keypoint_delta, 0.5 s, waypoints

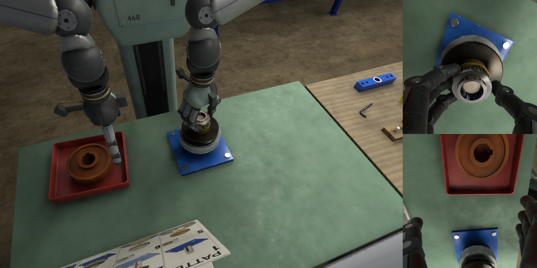R -214 537 398, -1 100 0, -33 0 94, 126, tips 0 -80 143, 23 78 144, 0 78 144, -23 78 145. L 16 563 486, 0 100 1, 79 0 62, 54, tips 0 38 145, 23 -23 148, 0 -33 147, -23 -22 147. Base. Camera 716, 3 80 61, 100 -4 0

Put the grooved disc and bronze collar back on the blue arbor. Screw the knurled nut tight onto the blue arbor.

R500500501500500499500500499t500500500i500499500m500500500r500500500 L499501502491500431514500572t500466490i500516493m500519496r500513494 B500500500
